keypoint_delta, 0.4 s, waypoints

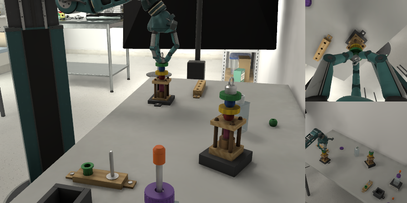R 30 210 1077, 0 100 0, -99 0 12, 19, tips 0 -18 152, 14 8 152, -17 10 152. Base. Camera 372, 0 33 94, 100 1 0

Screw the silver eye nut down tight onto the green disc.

R500500500505500509496500493t500497500i502501500m498501500 B500500500
